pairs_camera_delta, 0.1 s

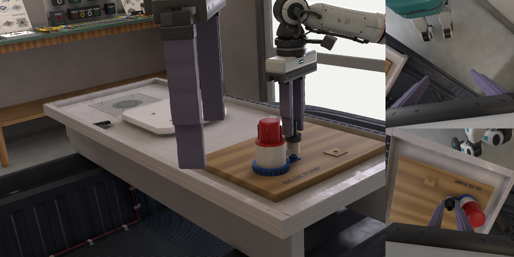R 225 -2 1115, 8 94 32, -69 28 -66, 30. L 12 1 516, 9 94 32, -18 33 -93, 128. Base. Camera 1250, -9 -94 -32

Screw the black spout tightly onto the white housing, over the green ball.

R: position x=+0 y=+0 z=+0 rotation rx=+0.0 ry=+0.2 rz=+0.0 grip=-23 | base forward=+0 left=+0 turn_left=+0.0
